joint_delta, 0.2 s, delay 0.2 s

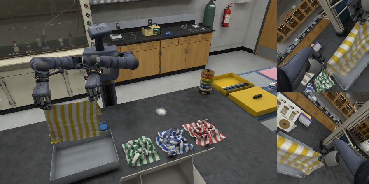R joints 117 39 -103 68 -95 58 -150, 727 -273 355, 20 0 -98, 98 4 20, 0, tips 17 38 125, 23 51 126, 3 52 125, -13 47 122, -28 49 109. L joints 102 4 -74 60 58 -76 44, 696 -48 350, 19 -3 -98, -96 20 -19, 0, tips 16 -40 125, 22 -53 126, 4 -51 125, -13 -47 122, -28 -49 110. Torso joints 727. Base. Camera 1571 99 899, -84 11 -52, 17 98 -5

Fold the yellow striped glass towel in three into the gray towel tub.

Rt501524490i497488495m501494497r500501500l500500500 Lt501477490i498514495m501505497r500501500l500500500 B500500500
